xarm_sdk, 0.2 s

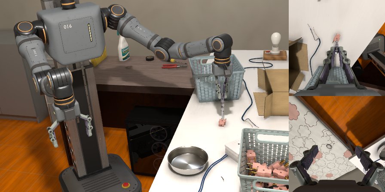R 641 -217 191, 0 0 -100, 0 100 0, 106. L 589 457 148, 0 0 -100, -39 -92 0, 11. Camera 1676 -406 806, -82 38 -42, 45 89 -9
right.set_servo_cartesian([640.5, -216.6, 190.7, -180.0, -0.1, -180.0])
right.set_gripper_position(850)
left.set_servo_cartesian([588.7, 457.0, 148.2, 179.9, -0.1, -23.1])
left.set_gripper_position(89)

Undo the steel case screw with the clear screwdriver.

right.set_servo_cartesian([641.1, -216.0, 190.6, -180.0, 0.0, -180.0])
left.set_servo_cartesian([588.7, 457.7, 147.9, 179.8, 0.0, -22.6])
left.set_gripper_position(17)
